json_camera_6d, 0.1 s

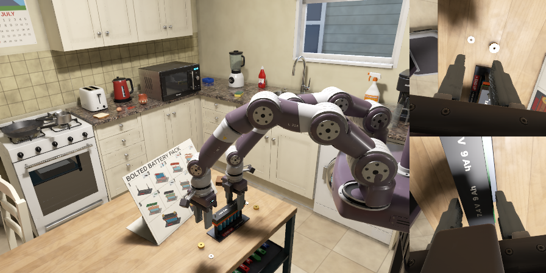R 125 278 1200, 6 91 40, -69 -25 68, 49. L -4 294 1004, 6 92 40, -70 -25 67, 36. Base. Camera 831, -5 -92 -40
{"right": {"position": [0.125, 0.278, 1.200], "rotation": [-0.720, 0.315, -0.618, -0.691, -0.252, 0.677], "gripper": 0.049}, "left": {"position": [-0.004, 0.294, 1.004], "rotation": [-0.716, 0.316, -0.622, -0.695, -0.247, 0.675], "gripper": 0.036}, "base": [0.000, 0.000, 0.000]}

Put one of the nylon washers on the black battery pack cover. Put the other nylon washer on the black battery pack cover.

{"right": {"position": [0.125, 0.267, 1.195], "rotation": [-0.720, 0.315, -0.618, -0.691, -0.252, 0.677], "gripper": 0.049}, "left": {"position": [-0.002, 0.306, 1.009], "rotation": [-0.716, 0.316, -0.622, -0.695, -0.247, 0.675], "gripper": 0.036}, "base": [0.000, 0.000, 0.000]}
